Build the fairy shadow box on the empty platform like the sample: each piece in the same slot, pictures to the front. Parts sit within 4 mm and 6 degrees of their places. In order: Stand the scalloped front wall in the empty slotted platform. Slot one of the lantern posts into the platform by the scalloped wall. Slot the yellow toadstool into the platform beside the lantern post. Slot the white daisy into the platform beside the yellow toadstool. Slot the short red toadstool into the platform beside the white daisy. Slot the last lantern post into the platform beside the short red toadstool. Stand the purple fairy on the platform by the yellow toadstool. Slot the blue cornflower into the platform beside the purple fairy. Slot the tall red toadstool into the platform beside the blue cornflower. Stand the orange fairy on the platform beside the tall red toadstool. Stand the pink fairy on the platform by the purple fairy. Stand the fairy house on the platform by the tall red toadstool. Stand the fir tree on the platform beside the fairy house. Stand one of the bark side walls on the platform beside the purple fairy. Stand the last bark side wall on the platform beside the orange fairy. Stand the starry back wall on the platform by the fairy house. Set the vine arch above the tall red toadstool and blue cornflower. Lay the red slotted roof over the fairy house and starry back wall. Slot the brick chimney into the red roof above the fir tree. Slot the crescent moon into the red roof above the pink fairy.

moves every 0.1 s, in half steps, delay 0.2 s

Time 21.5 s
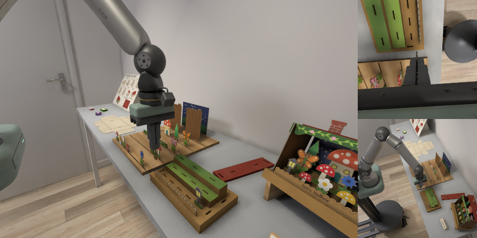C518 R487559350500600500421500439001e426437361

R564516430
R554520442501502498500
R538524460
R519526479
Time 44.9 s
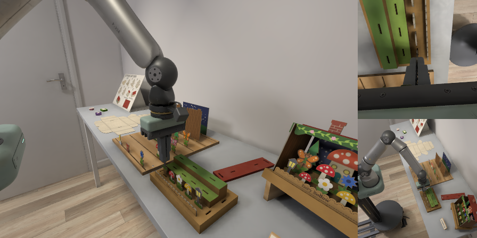C518 R490566350500600500420500440001e429441365

hold
R499504502
R497508501
R497512501
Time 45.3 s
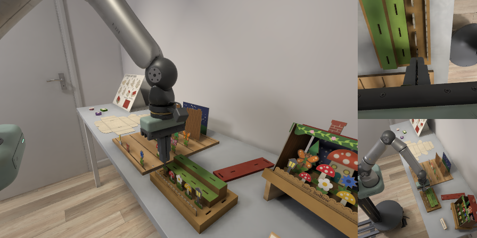C518 R490566350500600500420500440001e429442365

R500514500
R500516500
R500516500
R500512500
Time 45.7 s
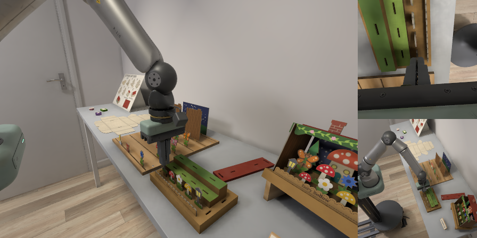C518 R489569351500600500420500440001e431443365

R500510500
hold
hold
hold
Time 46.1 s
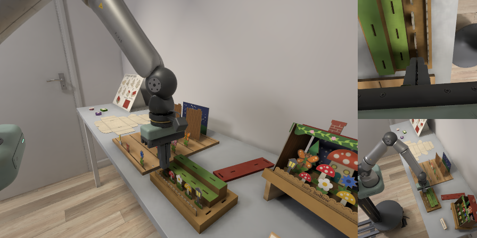C518 R489571351500600500420500440001e432444365

R500500500500500500512
hold
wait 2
R500486500
R500464500
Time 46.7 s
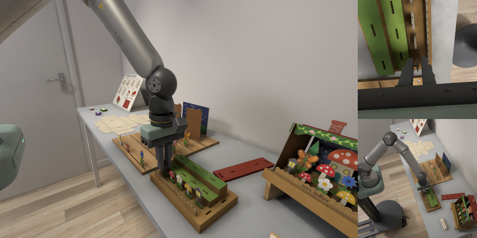C518 R489571351500600500420500440013e432444365

R498442512
R496430534
R490440560500500500509
R486464584
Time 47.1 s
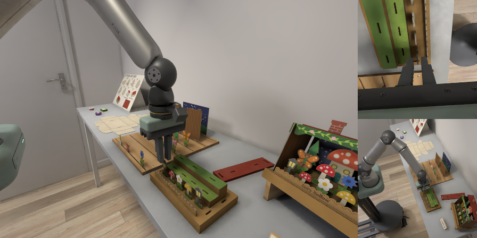C518 R489562353500600500420500440013e425438366

R485486596
R485498602
R485502600e476514551
R483504600e476516551
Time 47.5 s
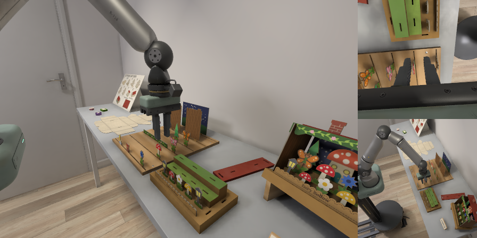C518 R486555371500600500420500440022e417437374

R483504602e478516543
R483502600
R483504600
R483504602
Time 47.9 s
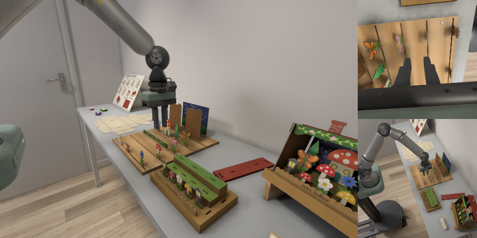C518 R482556394500600500420500440022e412441385

R485504600
R485502600
R483502600
R483502600
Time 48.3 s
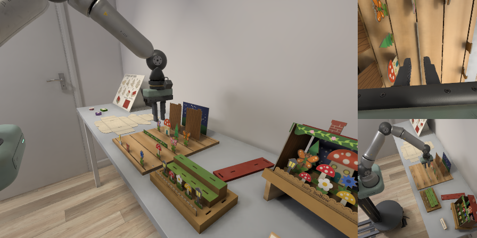C518 R479556417500600500420500440022e408446394

R485512596
R485526588
R488542563
R495556528
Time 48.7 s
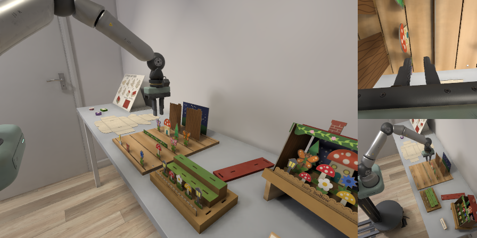C518 R475558438500600500420500440022e406455403

R500554506
R503542499
R501524498
hold
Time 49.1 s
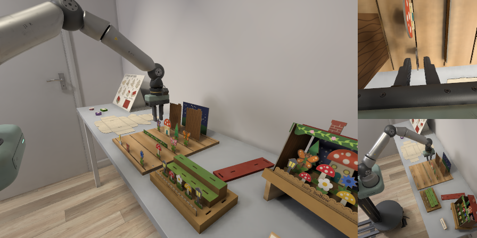C518 R474569445500600500420500440022e409462407

R500500500
hold
hold
R500500500500500500478
hold
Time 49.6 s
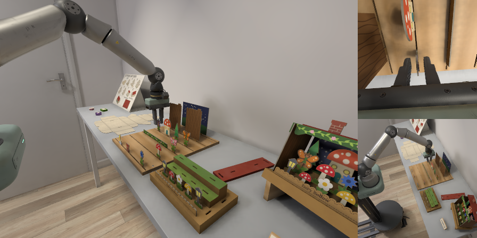C518 R474571444500600500420500440022e409462407

hold
hold
R501490498
R501470498
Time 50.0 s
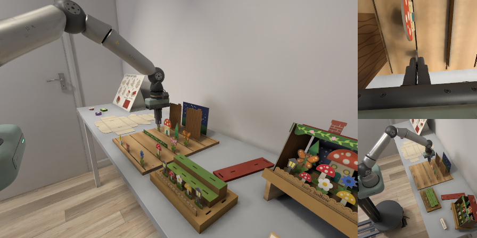C518 R474571444500600500420500440002e409462407

R503446490
R508430473
R518430451
R527444429
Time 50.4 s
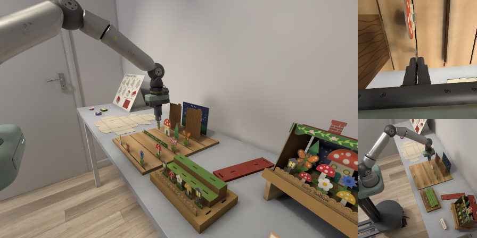C518 R475563443500600501420500440002e407456403

R533464414e509466465
R533482408
R534494406
R534498404
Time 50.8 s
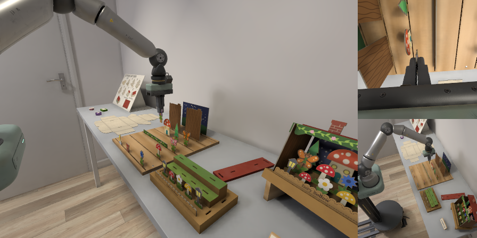C518 R481552426500600501420500440002e409447395

R534500404
R534502406
R534500406
R534500404
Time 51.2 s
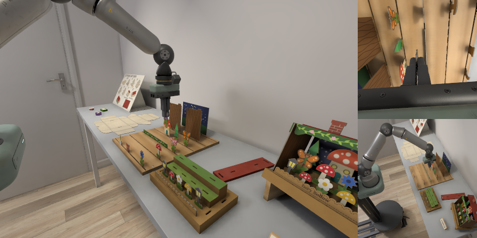C518 R488552405500600501420500440002e415444386

R534500404
R534500404
R534500406
R534502406
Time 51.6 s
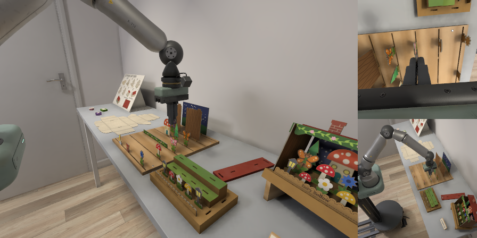C518 R496552383500600501420500440002e422442377

R534502404
R536500404
R534500404
R534500406
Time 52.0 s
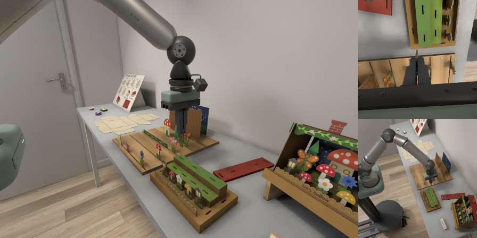C518 R504552362500600501420500440002e430444368

R534502406e534518465
R533504408498500499500
R529514421
R521528440
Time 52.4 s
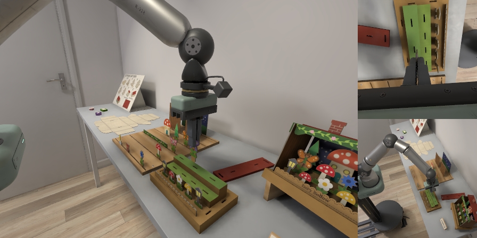C518 R511552340500600500420500440002e438447359

R514538462
R507534485
R501522498
R500510500
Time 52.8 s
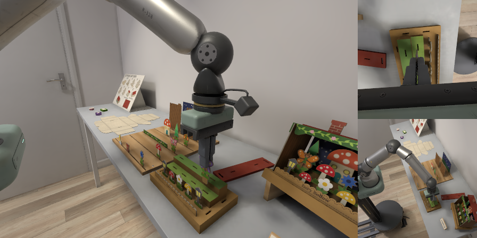C518 R516559329500600500420500440002e443453355

hold
hold
hold
R498500499
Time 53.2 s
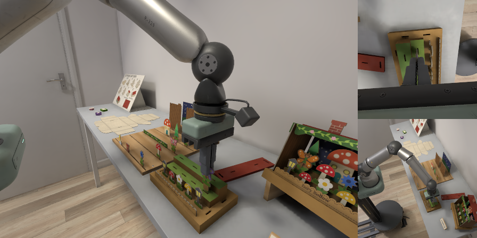C518 R516561329500600500420500440002e444453355

R498502499
hold
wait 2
R500504500
R500506500
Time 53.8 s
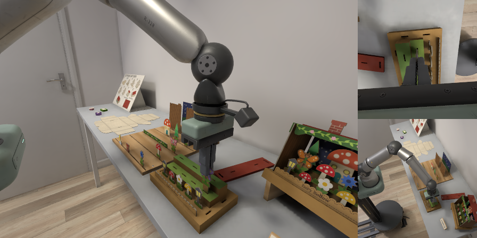C518 R516561329500600500420500440002e444453355

R500510500
R498514499
R500516500
R500516500
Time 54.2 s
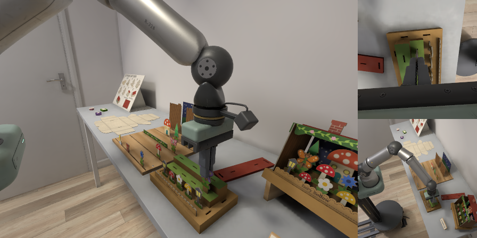C518 R515563329500600500420500440002e445454355

R500512500
R500510500
hold
hold
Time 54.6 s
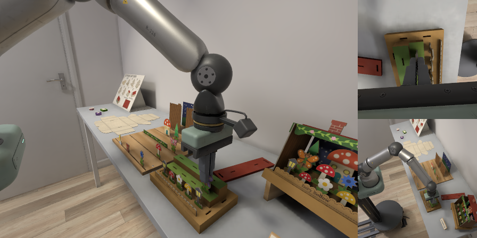C518 R515566329500600500420500440002e446455354

R500502500500500500511
hold
hold
R499500502
